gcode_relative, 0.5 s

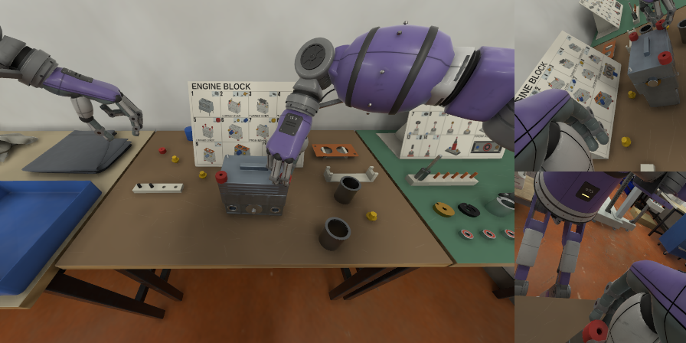R 453 -66 979, 1 0 -100, -84 55 -1, 19, tips 15 30 124, 23 62 125, 6 64 125, -10 41 63. L 537 322 1041, -1 0 -100, -50 86 0, 38, tips 15 -21 124, 23 -73 126, 7 -74 125, -10 -40 66. Base. Head 0 45. Camera 183 0 1263, 71 0 -71, 0 -100 0

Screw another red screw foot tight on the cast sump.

T1 G91 G1 X1.7 Y0.9 Z-0.2 A-0.1 B0.2 C-56.7 S3.5
T1 M100 (thumb) -1.1 -8.7 4.4
T1 M100 (index) 0.5 3.0 1.5
T1 M100 (middle) 0.2 3.0 2.2
T1 M100 (ring) 0.0 1.1 -4.9
